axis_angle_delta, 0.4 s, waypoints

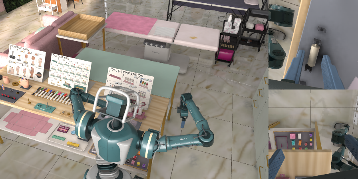R 377 -359 241, 0 -2 -100, -97 -23 0, 110. L 327 139 19, 0 0 -100, 100 7 0, 31. Base. Camera -857 -374 1466, 74 23 -63, 32 -95 4

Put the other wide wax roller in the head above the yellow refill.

right position: 0.0 0.0 0.0
left position: 0.0 0.0 -0.2; rotation: -0.45 -0.88 0.15 0.1; gripper: 1.2
base: 0.0 0.0 0.0
